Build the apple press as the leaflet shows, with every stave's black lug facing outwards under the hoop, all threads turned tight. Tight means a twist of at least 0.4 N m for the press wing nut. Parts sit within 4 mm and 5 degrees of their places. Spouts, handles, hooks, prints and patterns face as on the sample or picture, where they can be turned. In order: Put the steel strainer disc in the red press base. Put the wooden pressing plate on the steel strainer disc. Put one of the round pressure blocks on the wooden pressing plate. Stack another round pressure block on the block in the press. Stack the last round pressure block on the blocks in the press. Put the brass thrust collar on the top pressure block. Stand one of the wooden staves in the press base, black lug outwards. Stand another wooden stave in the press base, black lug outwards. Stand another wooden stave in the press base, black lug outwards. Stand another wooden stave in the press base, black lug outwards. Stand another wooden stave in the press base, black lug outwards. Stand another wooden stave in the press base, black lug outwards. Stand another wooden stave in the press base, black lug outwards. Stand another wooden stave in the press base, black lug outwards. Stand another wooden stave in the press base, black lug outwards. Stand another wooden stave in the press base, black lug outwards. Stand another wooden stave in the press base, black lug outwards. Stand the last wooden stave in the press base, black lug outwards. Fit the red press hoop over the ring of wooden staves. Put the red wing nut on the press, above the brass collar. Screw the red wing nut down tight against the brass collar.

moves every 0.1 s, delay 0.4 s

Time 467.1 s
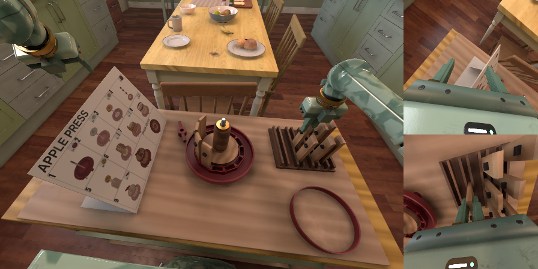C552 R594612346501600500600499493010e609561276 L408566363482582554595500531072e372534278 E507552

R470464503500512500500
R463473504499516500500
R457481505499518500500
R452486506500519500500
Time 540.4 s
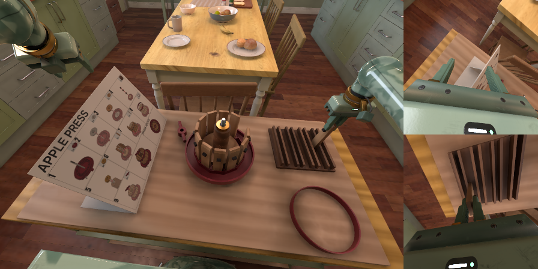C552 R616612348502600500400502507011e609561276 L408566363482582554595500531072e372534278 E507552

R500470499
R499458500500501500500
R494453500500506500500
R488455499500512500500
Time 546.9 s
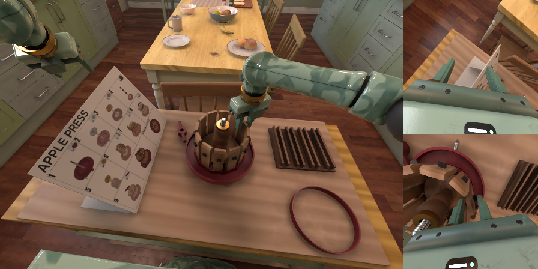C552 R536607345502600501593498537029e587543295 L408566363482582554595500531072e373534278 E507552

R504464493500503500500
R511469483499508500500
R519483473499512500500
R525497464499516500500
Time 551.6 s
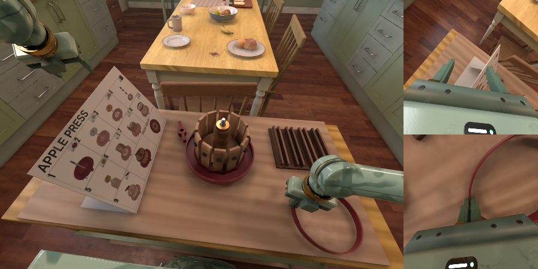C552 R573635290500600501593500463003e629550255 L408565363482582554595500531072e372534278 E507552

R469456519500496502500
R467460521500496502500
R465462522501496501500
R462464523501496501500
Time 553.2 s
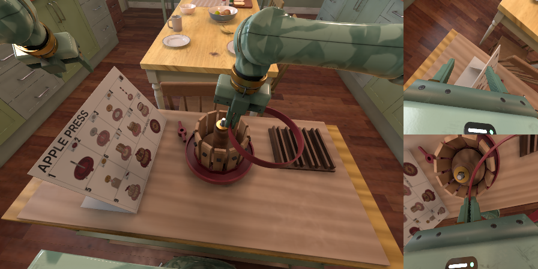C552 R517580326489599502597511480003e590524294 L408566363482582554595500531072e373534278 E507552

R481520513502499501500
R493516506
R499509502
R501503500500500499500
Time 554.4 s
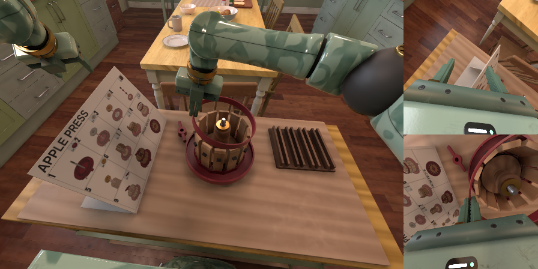C552 R494586341484599502598516488003e564531301 L408566363482582554595500531072e372534278 E507552

R500512500
R501515500
R501518499
R501516499
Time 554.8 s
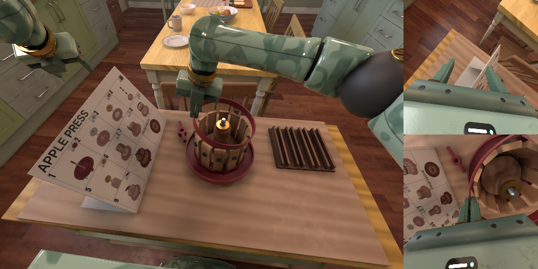C552 R495590341485599502598516488003e563533301 L408566363482582554595500531072e372534278 E507552

R500512499
R500505499
hold
hold
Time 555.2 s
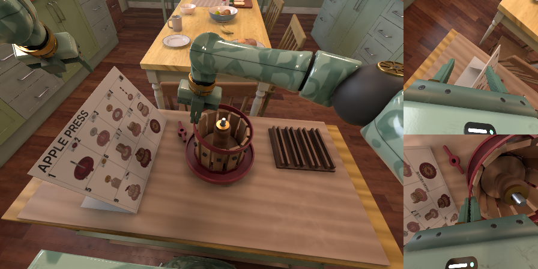C552 R495596342485599502598516488003e563537301 L408566363482582554595500531072e372534278 E507552

hold
R501499499501500500511
hold
hold
hold
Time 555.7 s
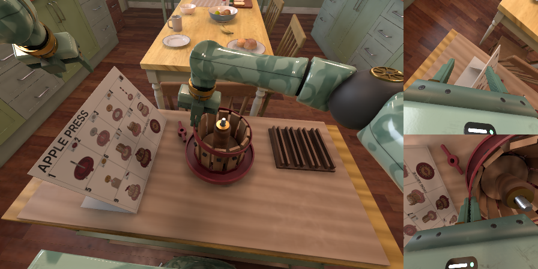C552 R495599342485599502598515488003e563539300 L408566363482582554595500531072e373534278 E507552

R500497500 L500496500
R500491500 L501490500
R500482499 L505481499499501500500
R501473499 L511472499498502499500
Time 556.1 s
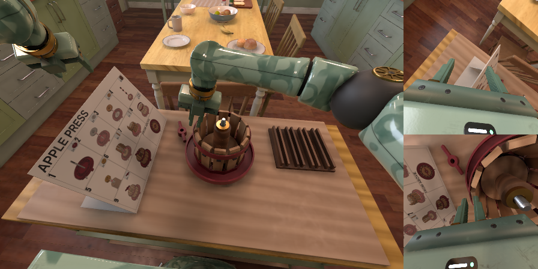C552 R495599341485599503598516488014e564539300 L408566363482582554595500531072e373534278 E507552

R510471500501501499500 L522473501495504498500
R523474500503503498500 L535484502490506497500
R538480499505504498500 L544501502488507497495
R549484500507506497500 L549515503488508498500
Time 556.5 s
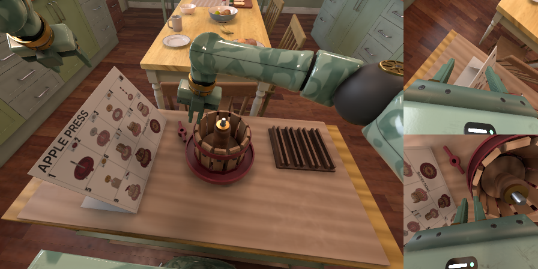C552 R495592342485599503598516488014e564535301 L411558363483583553596500530072e374532281 E507552

R553489499507507496500 L548524502489508498500
R555491499507507496500 L546530502490507498500
R556493499507506496500 L543534502491506498500
R556495499507506496500 L541536502492506499500
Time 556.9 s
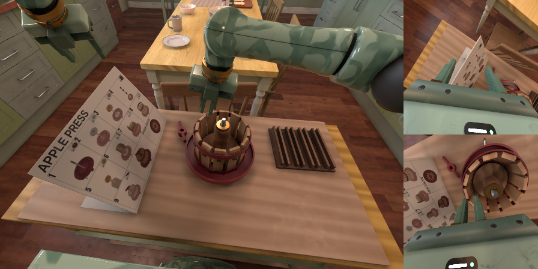C552 R509583341488599511598514483014e577528298 L428557364491591541598500520067e384529292 E507552

R556497499506506496500 L539538502492506499500
R556497499506506496500 L537539502493505499500
R556498499506505496500 L534542502493505499500
R556499498505505496500 L533542502493505499500
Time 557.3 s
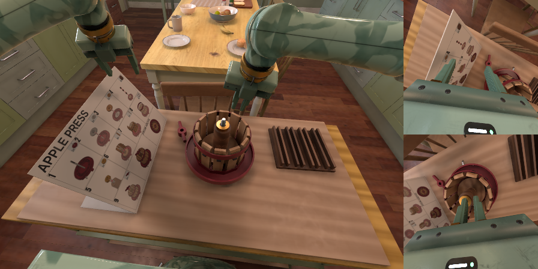C552 R533579341495597523596511475014e597524291 L447572365497596528599501510067e395533302 E507552

R556500498505505496500 L531544501493505499500
R556500499505505495500 L529545501493505500500
R555501498506506495500 L526546501493505500500
R556502498506506495500 L524548501493505500500
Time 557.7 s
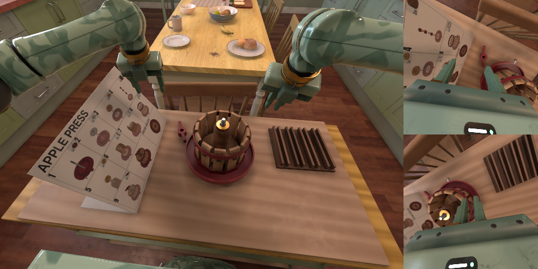C552 R553579341501595531595509469014e609524282 L460587366499598518600500504067e405539307 E507552

R555503498506506495500 L520548501495504500500
R556504499506506495500 L517550501496504500500
R555506498506506495500 L512544501497503500500
R556507498507507494500 L507537501
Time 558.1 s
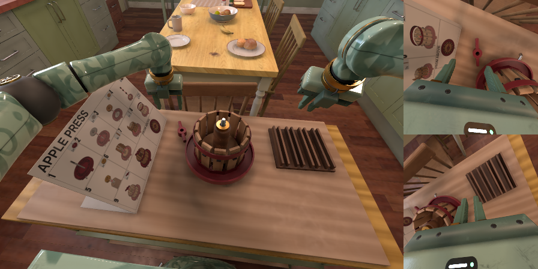C552 R577579340510592538592506462014e621527269 L472607366500600506600500496067e419549311 E507552

R553510498507507494500 L503525501
R546513498506506494500 L500513501
R534515499504504496500 L499505500
R519514499502503498500
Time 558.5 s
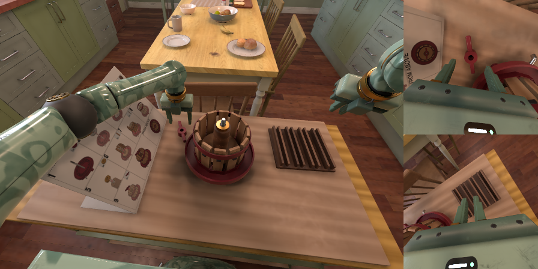C552 R604582339522587545589502454014e631532253 L479629366500600499600500491067e435560311 E507552

R508509499
R502504499
hold
hold
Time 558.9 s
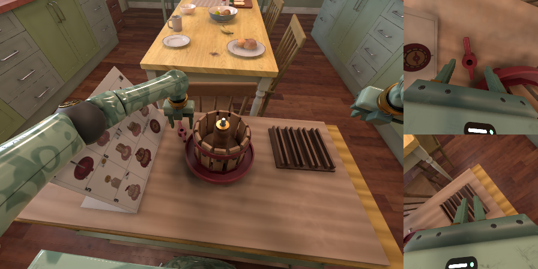C552 R619588339529582549585500448014e633535247 L479633366500600500600500491067e436562310 E507552

hold
hold
R499499500
hold
R499499500
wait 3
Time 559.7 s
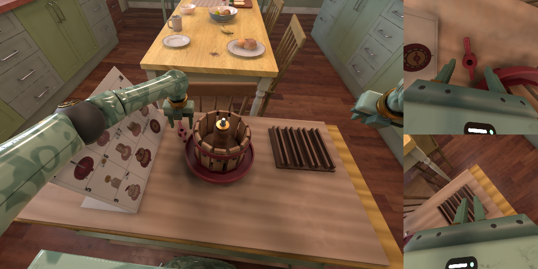C552 R620589339530582549585500448014e633536247 L479633366500600500600500491067e436562310 E507552

L500504500
L499510500
L499518500
L498522500500501500500
L499519499
L499512500
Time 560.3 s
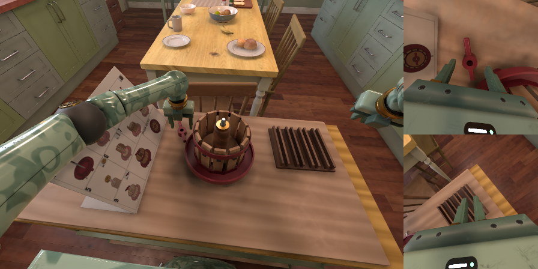C552 R619589339530582549585500448014e633536247 L479634367500600500600500491067e436562310 E507552

L500506499
hold
hold
L499499500500500500460
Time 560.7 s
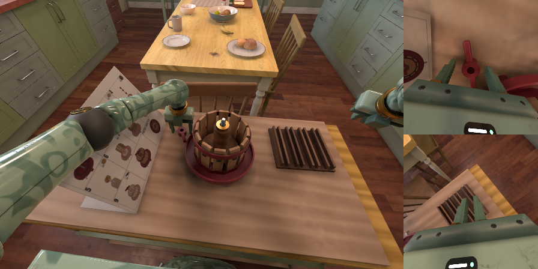C552 R619589339530582549585500448014e633536247 L479642367500600500600500490067e441566309 E507552

L499499500500500500460
L500499500500500500460
L500500500500500500490
L500499500500500500490
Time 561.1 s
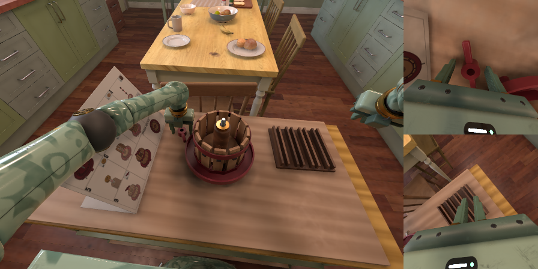C552 R619589339530582549585500447014e633536247 L479643366500600500600500490058e441566308 E507552

L500493499500500500490
L500484499
L500470500
L501457499
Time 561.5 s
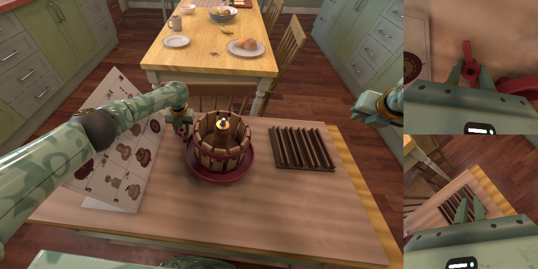C552 R619589339530582549585500447014e633536247 L479643367500600500600500490038e441566309 E507552

L502448498
L504445496500501500500
L508445493500503500500e491472508
L514445489499505500500
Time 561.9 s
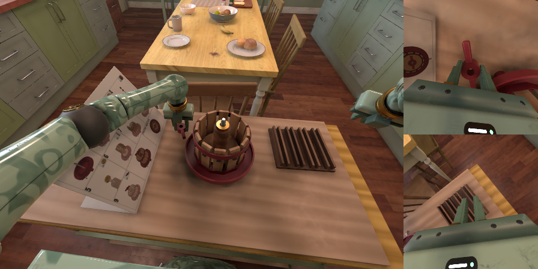C552 R619589339530582549585500448014e633535247 L479632366500600500600500490038e435562310 E507552

L519447485499506500500
L523451481499507500500
L528455478500508500500
L532459476500509500500
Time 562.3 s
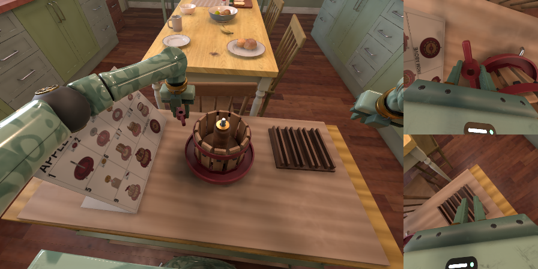C552 R619589339530582549585500448014e633536247 L482609364500600500599500487038e430551313 E507552

L536464473500509500500
L538469471499509500500
L540477469499510500500
L541484469500512500500
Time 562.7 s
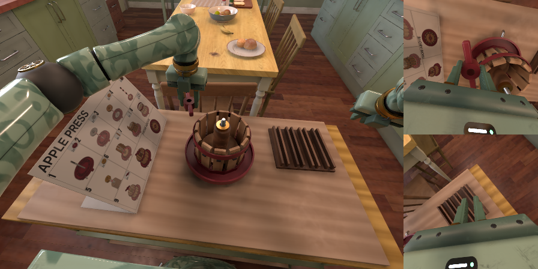C552 R619589339530582549585500447014e633536247 L492593357500600500597500477038e432544314 E507552

L535498473500510500500
L524510481500507500500
L512512490500504500500
L504507496
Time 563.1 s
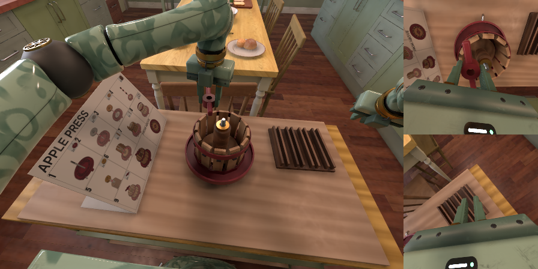C552 R619589339530582549585500447014e633536247 L510581343500600500592500461038e443534315 E507552

L501502499
L500500499
hold
hold
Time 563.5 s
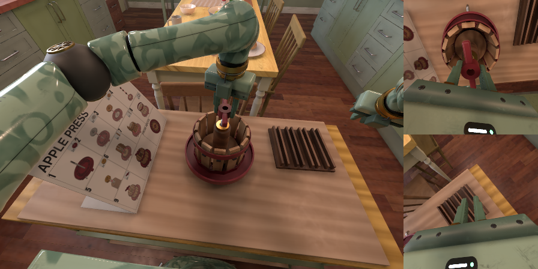C552 R619590339530582548585500447014e633536247 L517585338499600500589500455038e448536315 E507552

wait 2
L500503500
L499507500500500499500
L499510500
L499511500
L500510500
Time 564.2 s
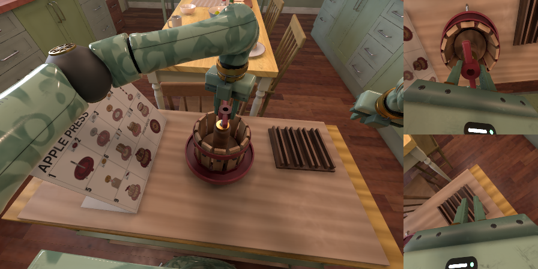C552 R619589339530582549585500447014e633536247 L517585338500600500589500455038e448537315 E507552

L500509499
hold
L500502500
hold
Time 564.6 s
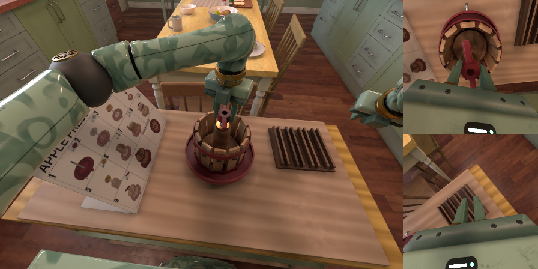C552 R619589339530582549585500447014e633536247 L517590338500600500589499455038e448541315 E507552

hold
L500502500500522500500e500512498
L500502500500544500500
L500501500500552499500
L499501500501554499500
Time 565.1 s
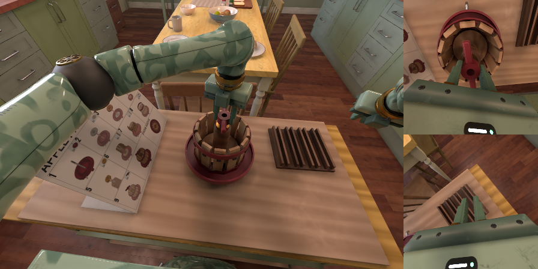C552 R619589339530582549585500447014e633536247 L517591338500600500589500455038e448541315 E507552

L499501500501554499500
L499500500501553500500
L499500501501553500500e505516496
L499501501501549500540
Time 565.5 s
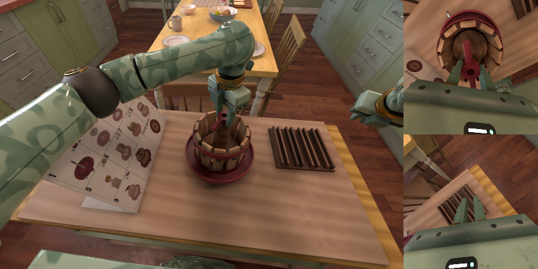C552 R619590339530582549585500448014e633536247 L517591338500600499539499408038e449547314 E507552

L499500501501531499540
L499500501501512499540
L500500500500502500539
hold
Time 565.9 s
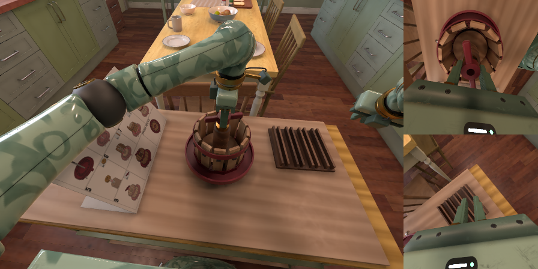C552 R619589339530582549585500447014e633536247 L517591337500600499472499404038e450551313 E507552

L500499499
L500500497
L505500486501497500500
L511499472500494500500
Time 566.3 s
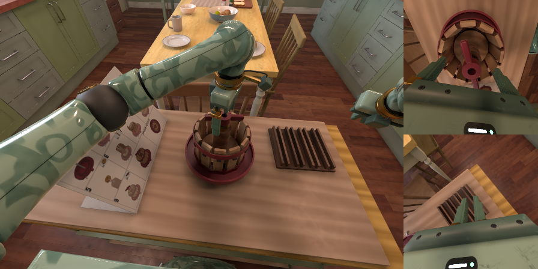C552 R619589339530582549585500447014e633536247 L517591338500600499454499411110e451553312 E507552

L515499461500491500500
L512500457500489500500
L500500457500488500500e492497502
L485500462499488500500e481497503
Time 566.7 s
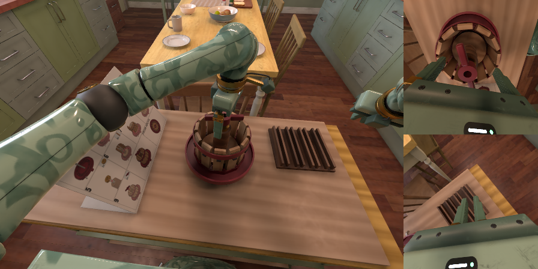C552 R619589339530582549585500448014e633536247 L519592334501600500457500410110e451553312 E507552

R499499499 L472500475499488500500e471497503
L465500491499487500500e465496502
L466500511499487500500e467498501
L474500527499488500500e476499500
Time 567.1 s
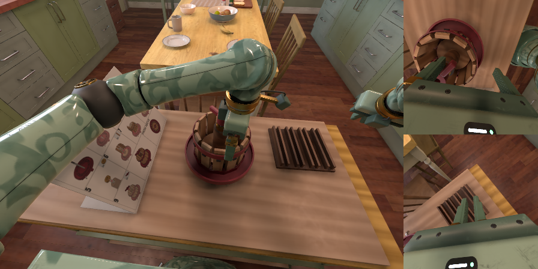C552 R619589339530582549585500448014e633536247 L519592315501600500475500403110e447551313 E507552

L490500537499488501500e495499500
L506499542500488501500
L525500536501488500500
L539500527501487500500
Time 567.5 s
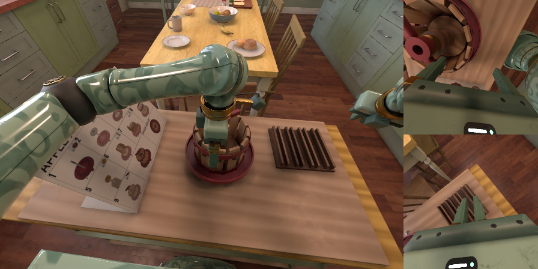C552 R619589339530582549585500448014e633535247 L507592316501600500491500400110e437550314 E507552

L547500510501487500500
L548500494501488499500
L540500477501488499500
L527500465501488499500e519499496
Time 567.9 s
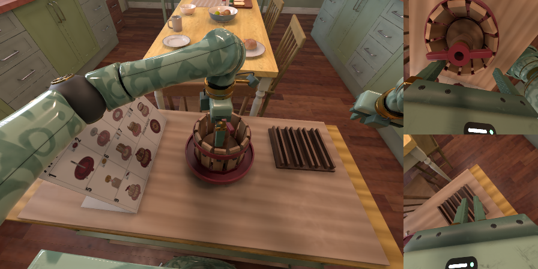C552 R619589339530582549585500447014e633536247 L513592332500600499509499400110e441550314 E507552

L510499460500488499500e502500500
L493499462500489500500
L476500473500488500500
L466500487500488500500
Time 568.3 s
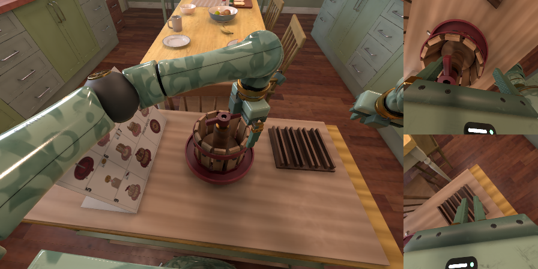C552 R619590339530582548585500447014e633536247 L531593325500600500530500405110e460547311 E507552

L464500506499488500500
L468500524499488500500
L481500538499487500500e485502501
L496500544500487500500e504503499
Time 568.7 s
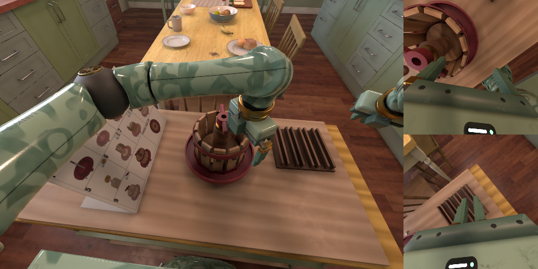C552 R619589339530582549585500448014e633536247 L524592314501600501546500411110e450545314 E507552

L515500543500488500500
L531500536501488500500
L542500522501488500500
L547500506501488500500
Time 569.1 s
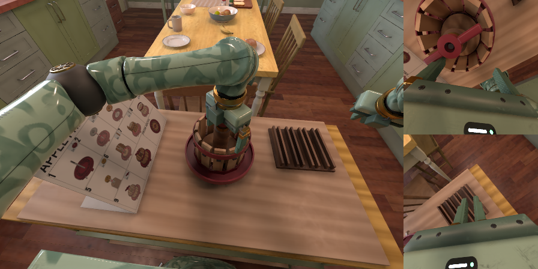C552 R619589339530582549585500448014e633536247 L516593328501600499562499421110e444545315 E507552

L542500488501488500500
L533500474501488500500
L516499465501488499500
L499499463501489499500
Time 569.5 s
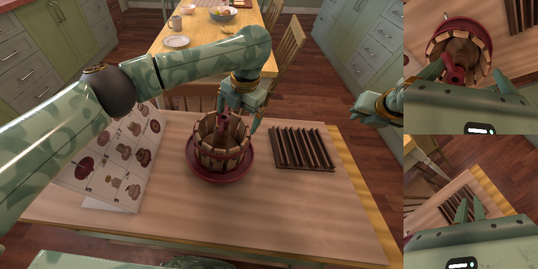C552 R619590339530582548585500447014e633536247 L531593338500600499575499434110e464543311 E507552

L480500471500488500500
L467500482499488500500
L461500501499488500500
L462500518500488500500
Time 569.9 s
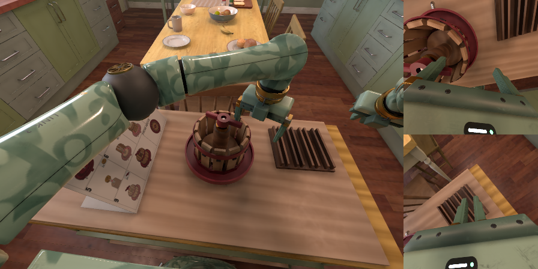C552 R619590339530582549585500447014e633536247 L539593327501600501585500447110e469542309 E507552

L471500534500487501500e478502504
L484500544499488500500
L503500547499488500500
L520500544500488500500
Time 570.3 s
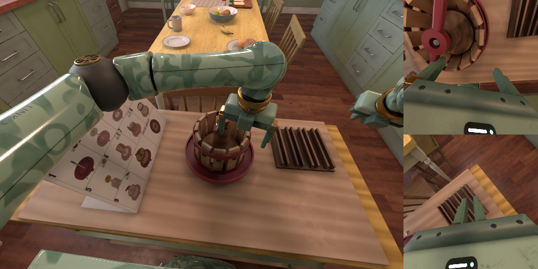C552 R619590339530582549585500448014e633536247 L524594325501600501593499465110e452540314 E507552

L535500531501488500500
L542500515501488500500
L541500496501488500500
L535499481502488500500
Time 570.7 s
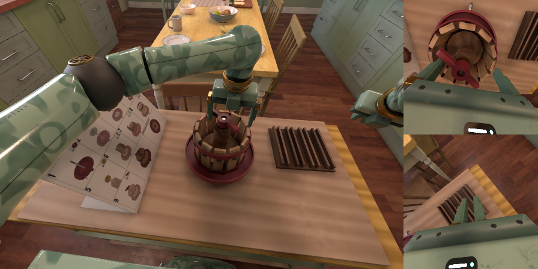C552 R619589339530582549585500447014e634536247 L523594341501600499598499480110e453541314 E507552

L520499470502488500500
L504499465501488499500
L484500469500488499500
L469500476500488500500
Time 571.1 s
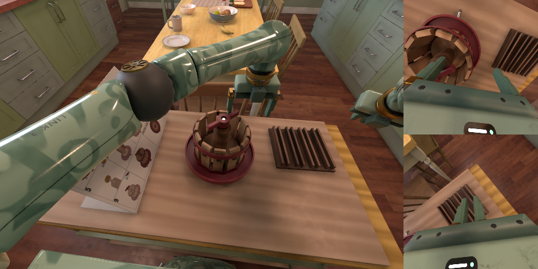C552 R619589339530582549585500447014e633536247 L540594343500600500600500501110e479539304 E507552

L459500492499488500500
L456500509499487500500
L462500527499487501500
L473500538499489501500
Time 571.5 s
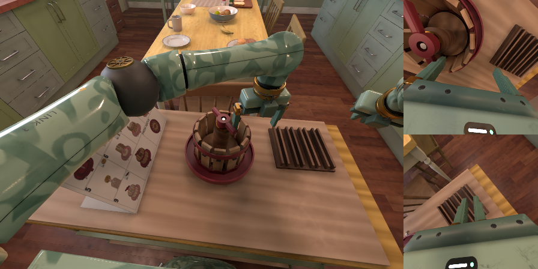C552 R619589339530582549585500448014e633536247 L538594332501600501599499516110e470539309 E507552

L486500538500491500500
L497500529500493500500
L499500507500496500500
L496499487
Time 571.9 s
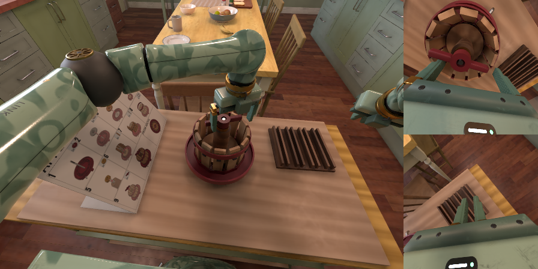C552 R619589339530582549585500447014e633536247 L521594341500600501593500536110e453538314 E507552

L493499478
L493500478
L495500483
L497500489
